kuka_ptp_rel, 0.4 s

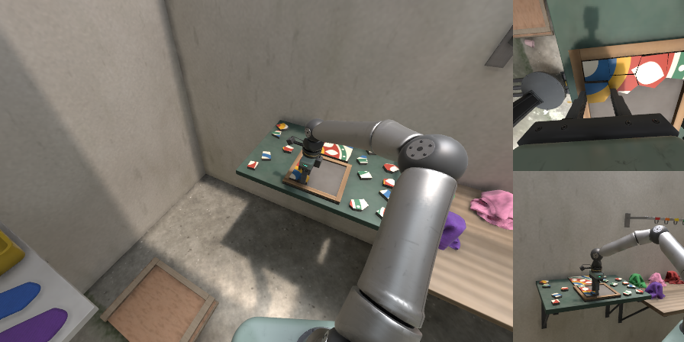R joints 34 54 53 86 -46 63 -35, 630 -18 45, 0 0 -100, 90 -44 0, 44. Torso joints 470. Camera 14 154 665, 72 4 -70, 5 -100 0

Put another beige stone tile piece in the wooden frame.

PTP_REL {A1 -0.29, A2 0.46, A3 -0.43, A4 0.01, A5 -0.30, A6 -0.54, A7 0.14}
GRIP(54.4)
